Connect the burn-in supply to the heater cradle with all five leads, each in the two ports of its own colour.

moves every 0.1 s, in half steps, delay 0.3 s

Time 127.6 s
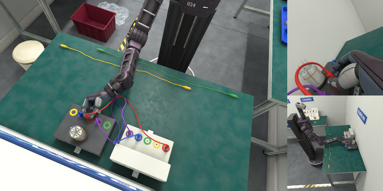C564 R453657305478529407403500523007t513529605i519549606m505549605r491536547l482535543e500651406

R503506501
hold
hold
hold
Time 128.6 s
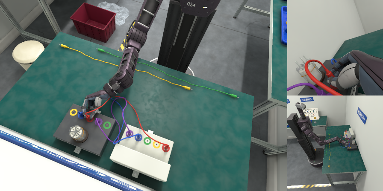C564 R453658306479536409403500522007t514530605i519550606m505549605r491536547l482535543e499651406

R504470494541500520500t500498500i500503500m500504500r500500502l500500501
R504472494543502519500i500501500e486468469
R502476495538500517500i500499500m500503501e488470472
R503482496531500513500i500499500r500500502l501500501
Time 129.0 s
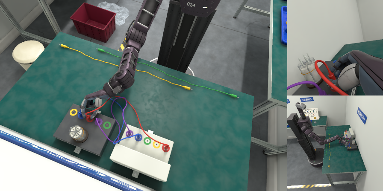C564 R453655305475550417403489522016t512525604i520554605m505553605r491534552l481533547e498648402

R504488498518500509500m500501501l501500501
hold
Rl500500501
Rm500499500
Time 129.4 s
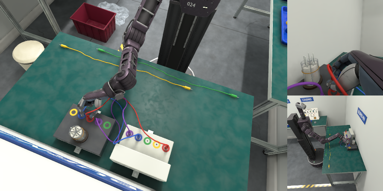C564 R453652304469566432405473518018t513524604i520554605m505556605r491534555l482533549e496643397

Rm500498500
hold
hold
R501500502
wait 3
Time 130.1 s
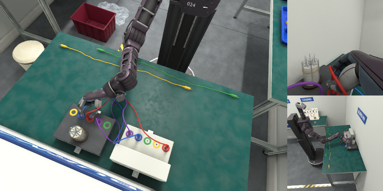C564 R453651304467568434406471517017t513524604i520554605m505554606r491534556l482533550e496642396

R503502501t500505500i500495500m500494500
hold
R503504501i500495500m500494500
Rt500504500i500494500m500494499
Rt500504500i500495500m500494500
Rt500504500i500494500m500494500
Rt500499500i500494499m500500499
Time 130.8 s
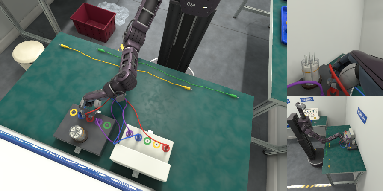C564 R453652304467568434406471517008t513528604i520550605m505548606r491534556l482533550e496642396

R503500501i499494499
R502506499t500504499i499496499m500497499
R502512499t501513496i498495498m500493498r500500499l501500499
R502520499t502521493i497492496m499489496r500500497l501500498
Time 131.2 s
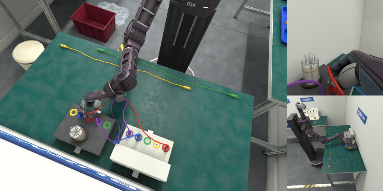C564 R453652304467568434406471517002t513529605i521544606m505544606r491534556l482533550e496642396

R503528496t502525490i496489495m499487494
R503538496l501500498
R503544496m500487493r500500498l501500498
Ri499490495r500500498
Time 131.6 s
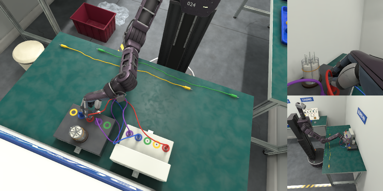C564 R453652304467567434406471517000t514530605i520541605m506544606r491534555l482533549e497642396

R504536496m502488494r500500498l500500498
hold
Rr500500498l500500498
hold
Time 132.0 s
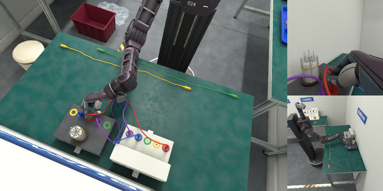C564 R453654305466566433406470518000t515533604i517542606m503544605r492534552l483533547e497642396

hold
R504506498t495515493i498489495r500501498l500501499
R503490501t494511495i498491496m502488495
R503484501t494508496i498492497m502490495r500501498l500501499
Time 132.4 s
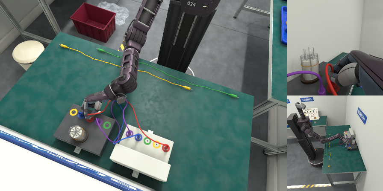C564 R453656304466567433406470517000t520537603i519543606m503546606r492534550l482533545e497643396

R504478500t494507497i498494498m501491496l500501499
R504476500t494507498i499496499r500501499
R505478502t496507498m499492496
hold
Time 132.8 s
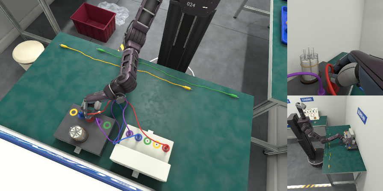C564 R453655304467568435406471517000t520535604i520542605m506546607r492535548l482534544e497643396

Rt498506498i499497499
Rm499494498
Rr500500501l500500501
hold
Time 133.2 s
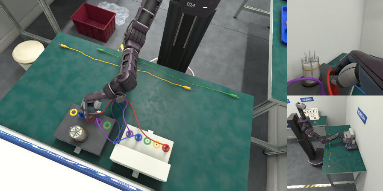C564 R453653304467568434406471517000t515534604i520542605m506543606r492536547l482535543e497642396

R504494503t499505498i499498499m500496497
R504498503t498500499i500504500m500502498r500499502l501499503
Rt498494500i501510501m500508499r500499506l500499502
Rt498492500i502512500m500510499r500500504l500499505
R504494507t498491500i500509500m500510500r500500503
R504488512t499495500m500509500r500500502
R507476523t500498500m500508501l501499502
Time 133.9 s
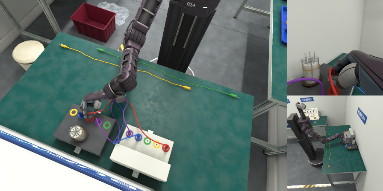C564 R453653304467568434406471517001t514532604i520545605m505546605r492535550l482534546e497642396

R513460534l501500501e507520519
R513440547505494502500m500502501r500499501e516528523
R506420557513484503500m500498500e517526521
R485414572521474505500m500497500e504520525
